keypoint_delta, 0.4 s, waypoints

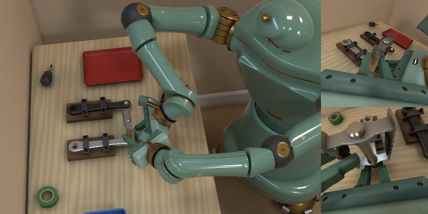R -113 1370 869, -71 70 -9, -14 0 99, 18. L -118 1310 834, -61 36 70, 75 0 66, 21. Camera 2216, -2 81 58, 100 2 0

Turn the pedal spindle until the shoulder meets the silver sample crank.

R500500504503498478494497507 L500500504494502494502503499
